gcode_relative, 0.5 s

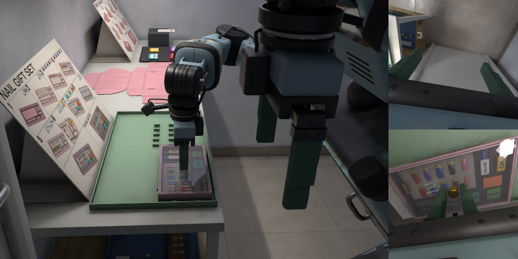R 474 -187 47, 0 0 -100, 1 -100 0, 26. L 387 261 332, 0 0 -100, 0 100 0, 110. Base. Camera 494 582 536, -5 -88 -46, -100 5 2

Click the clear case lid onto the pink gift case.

T1 G91 G1 X1.6 Y-0.2 Z16.1 A-0.2 B-0.2 C0.0 S33.6
